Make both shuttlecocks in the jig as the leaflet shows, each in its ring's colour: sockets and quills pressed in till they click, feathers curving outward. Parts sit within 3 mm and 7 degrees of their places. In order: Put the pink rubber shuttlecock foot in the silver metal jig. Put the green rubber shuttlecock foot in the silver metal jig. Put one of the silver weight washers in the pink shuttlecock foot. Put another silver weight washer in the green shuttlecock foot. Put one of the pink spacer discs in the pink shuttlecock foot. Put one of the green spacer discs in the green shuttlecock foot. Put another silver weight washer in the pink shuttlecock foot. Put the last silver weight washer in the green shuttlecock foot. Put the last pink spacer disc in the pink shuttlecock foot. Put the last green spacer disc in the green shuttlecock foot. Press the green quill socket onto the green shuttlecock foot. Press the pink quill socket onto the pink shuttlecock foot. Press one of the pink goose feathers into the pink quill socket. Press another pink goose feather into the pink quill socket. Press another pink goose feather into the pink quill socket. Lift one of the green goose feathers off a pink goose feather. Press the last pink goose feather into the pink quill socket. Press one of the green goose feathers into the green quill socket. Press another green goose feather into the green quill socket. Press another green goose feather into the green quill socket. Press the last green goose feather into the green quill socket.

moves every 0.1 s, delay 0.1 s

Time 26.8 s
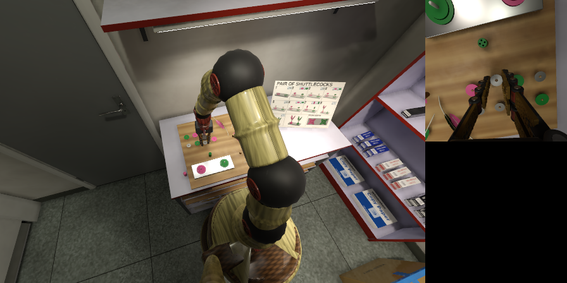C559 R487708372500600501401500489024e513553316

R495490438
R495491442
R495494444
R495496446
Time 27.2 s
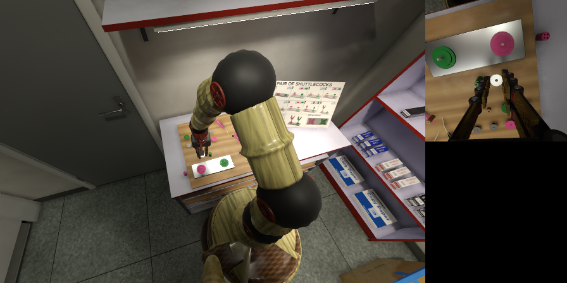C559 R485705348500600501401501489024e513546302

R497500457
R498504471
R500506486
R500505496
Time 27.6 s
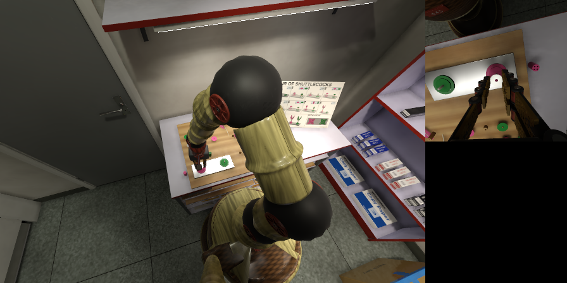C559 R483706336500600500401500489024e512544297

R501503499
hold
hold
hold
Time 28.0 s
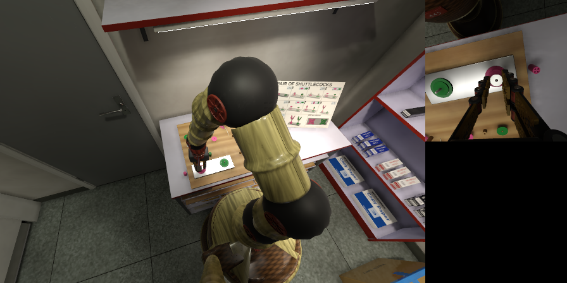C559 R483707335500600500401500489024e512545297

hold
hold
R502500501
R502501501
hold
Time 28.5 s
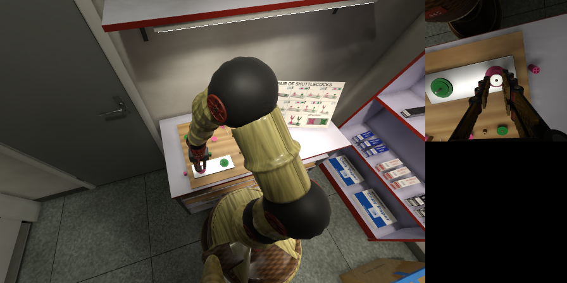C559 R484708336500600500401500489024e512545298

R501500500
R501501500
R501502500
R501502500
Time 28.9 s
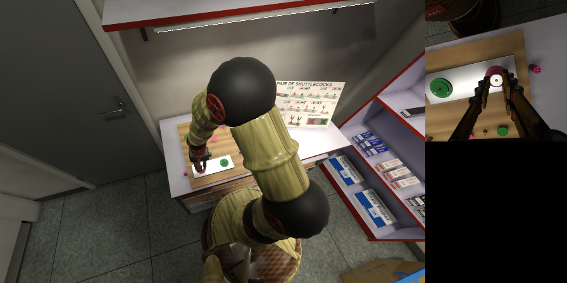C559 R484709336500600500401500489024e511546299

R501502500
R501503499
R502503499
R502503499
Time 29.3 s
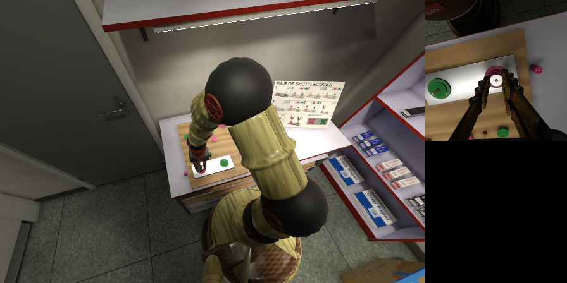C559 R483710336500600500401500489024e510547300

R501503500
R501503500
R501502499
R501498499
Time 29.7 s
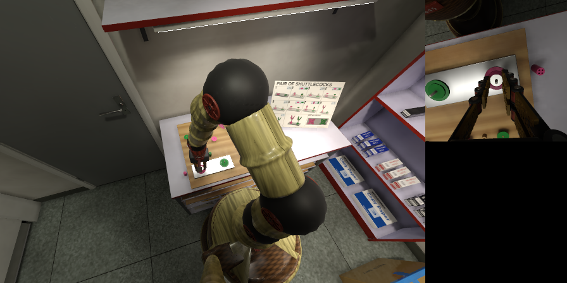C559 R484712336500600500401500488024e510548301

hold
hold
R501499500
hold
hold
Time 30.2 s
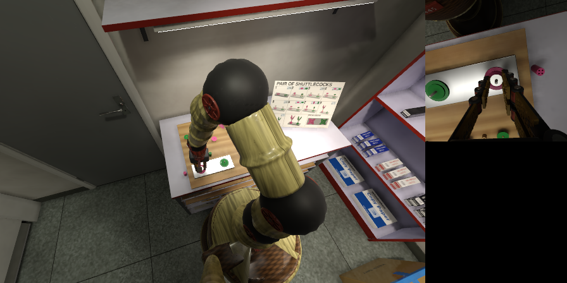C559 R483712336500600500401500489024e510548301

R502498499500500500510
hold
hold
R501499500
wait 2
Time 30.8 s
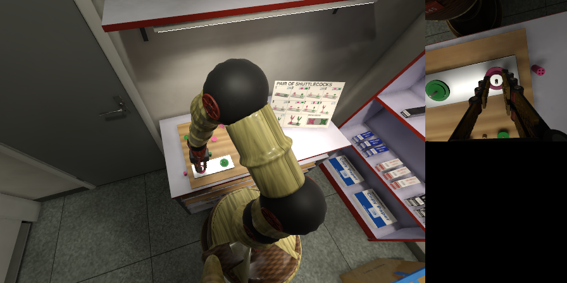C559 R484712336500600500401500488024e510548301

hold
hold
hold
hold
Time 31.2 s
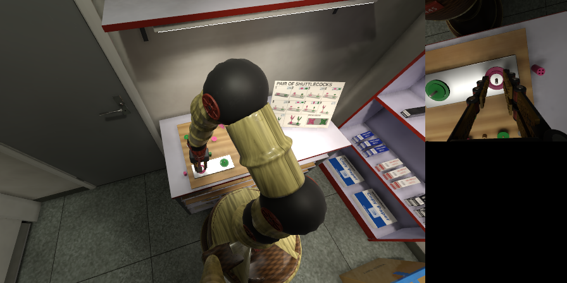C559 R484712336500600500401500488034e510548301

hold
R501496499
R501491499
R498485504
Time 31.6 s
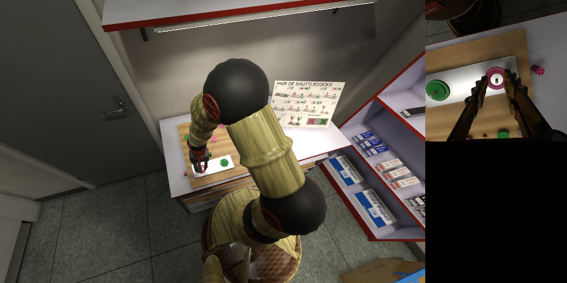C559 R484711336500600500401500489034e510547300

R495480511
R488481525
R480487539
R476493548
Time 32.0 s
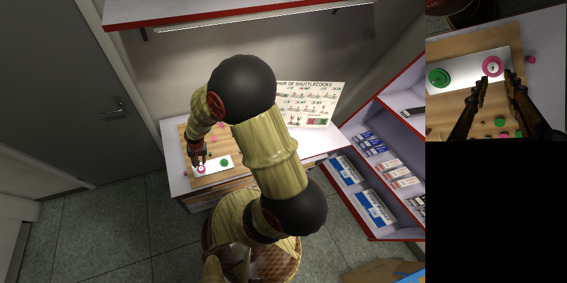C559 R478704346500600500401500488034e510546302

R476496548
R477497545
R478497543
R480500540
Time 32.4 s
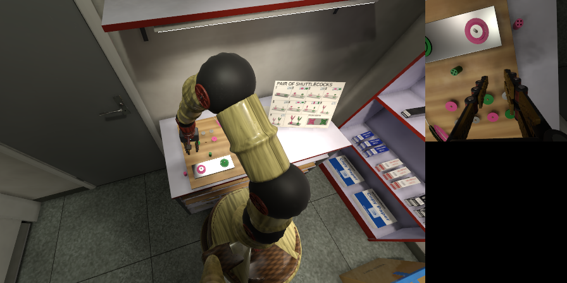C559 R469703364501600499401501488034e505552311

R482505536
R487510526
R493513515
R498511506
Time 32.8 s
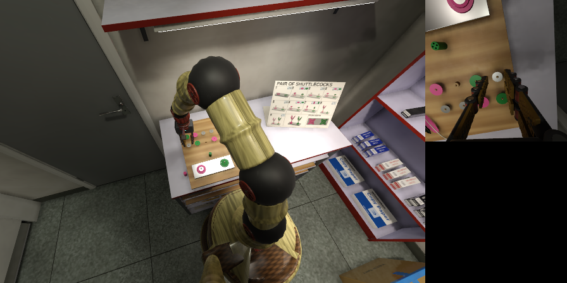C559 R463708375501600499401501489034e500558319

R501508501
R501503499
hold
hold
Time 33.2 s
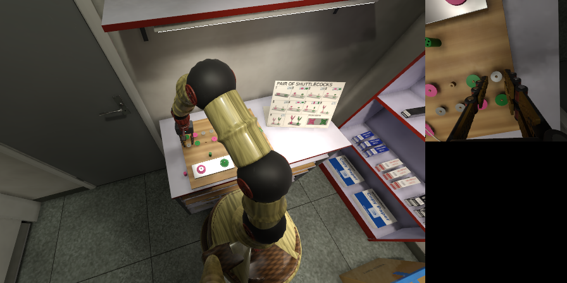C559 R462710376500600500401500488034e499560320

hold
R502503500
R502506500
R501510499
R501510499
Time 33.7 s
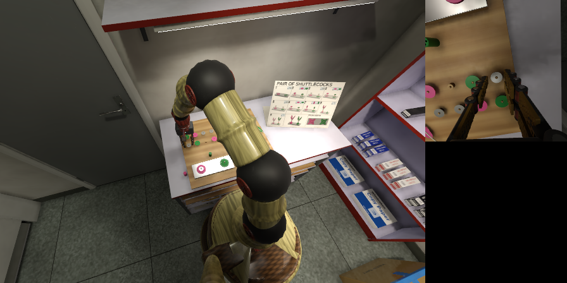C559 R462713376500600500401500489034e499561321

R501509499
R501504500
R501500500
hold
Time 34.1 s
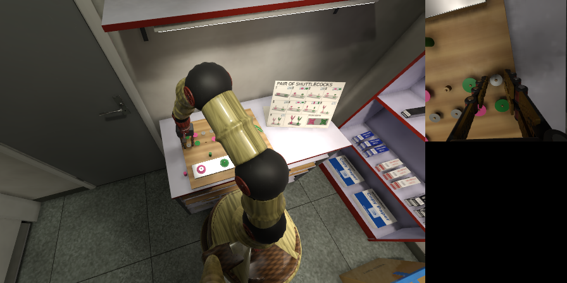C559 R462716376500600500401500488034e498563322

R501498499501500501484
hold
R501498499500500500500
hold
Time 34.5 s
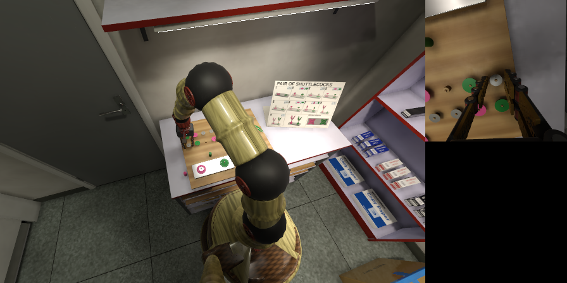C559 R462716376500600500401500489034e498563322

hold
hold
hold
hold
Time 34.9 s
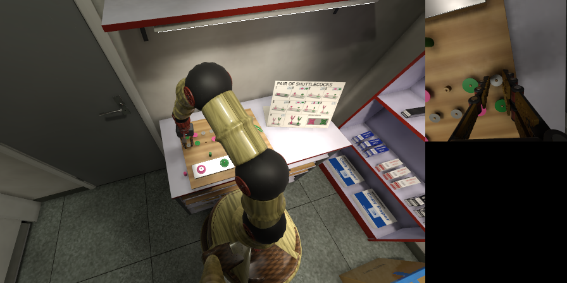C559 R462716376500600500401500488024e498563322

hold
R501498500500500500492
R501497500
R501494500
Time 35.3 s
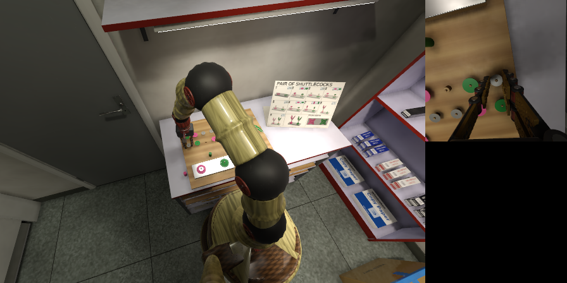C559 R462716376500600500401500488024e498563322

R502490499
R502488499
R508488495
R518487490
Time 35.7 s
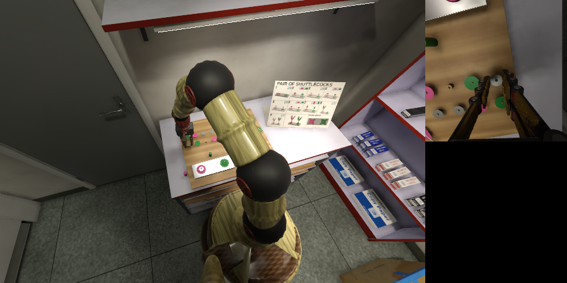C559 R463712376500600500401500488024e500560320

R530486483
R542488476
R548491472
R549493471
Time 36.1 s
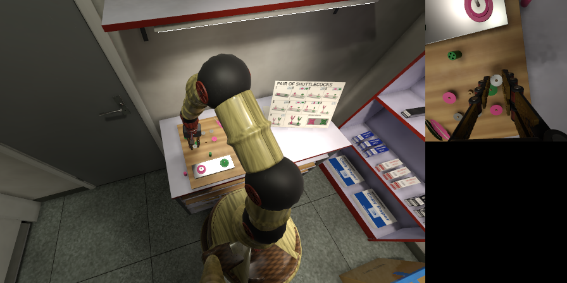C559 R478708367499600500401499488024e509553314

R547493473
R545493475
R546493474
R549493472
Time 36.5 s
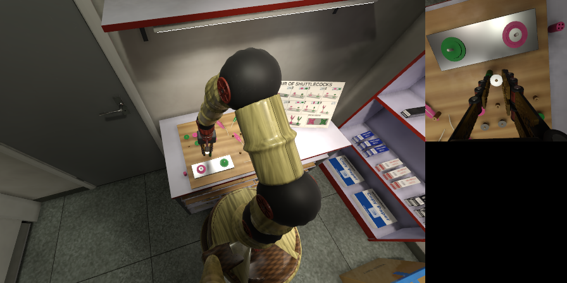C559 R496705357499600500401499489024e519546306

R549495472
R543497475
R533501481
R523505488
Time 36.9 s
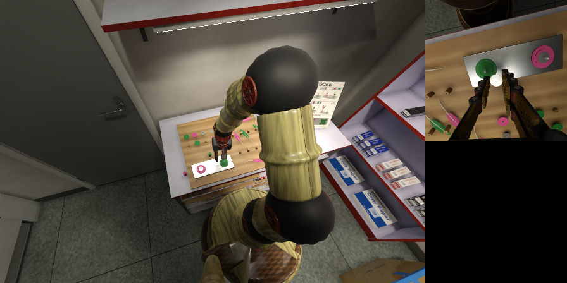C559 R513705347499600500401499489024e527543300

R514506493
R507506497
R502503499
hold
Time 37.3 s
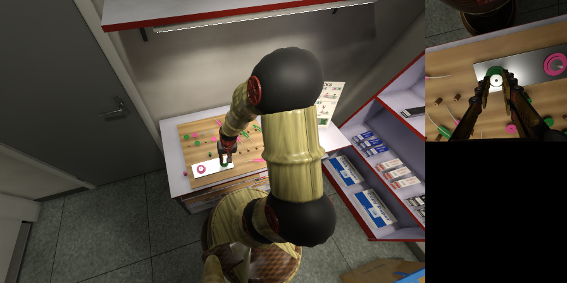C559 R517707345500600500401500488024e528544301

hold
hold
R501499499
R501500499
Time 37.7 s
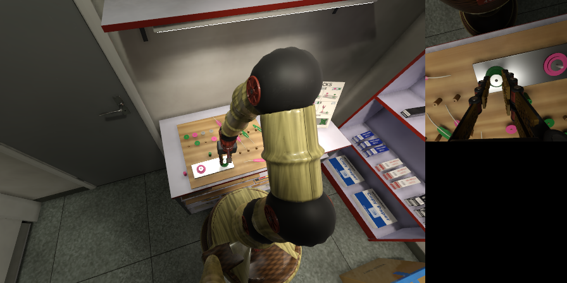C559 R517707345500600500401500488024e528544302

R501501500
hold
R501501501
R501501500
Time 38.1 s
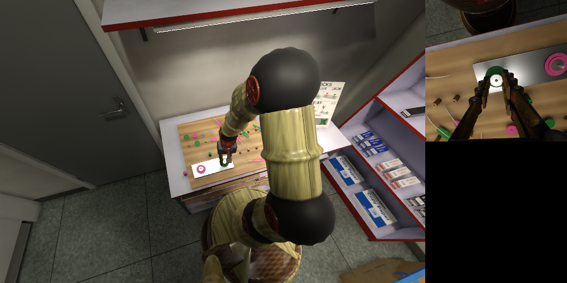C559 R517708345500600500401500488024e528544302

R501502500
R501502500
R501503499
R501503499
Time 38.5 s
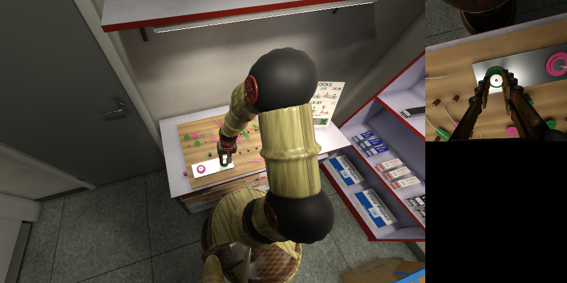C559 R517710346500600500401500488024e528545304

R501503499
R501503499
R501503499
R501503500
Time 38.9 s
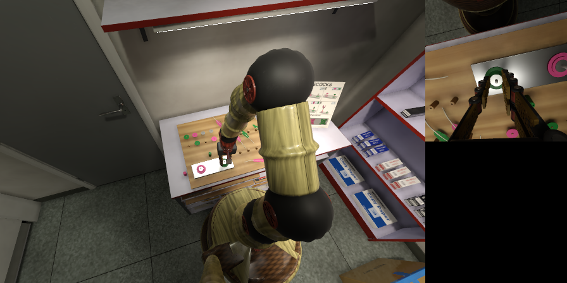C559 R517711345500600500401500488024e527546305

R501503500
hold
R501499499
hold
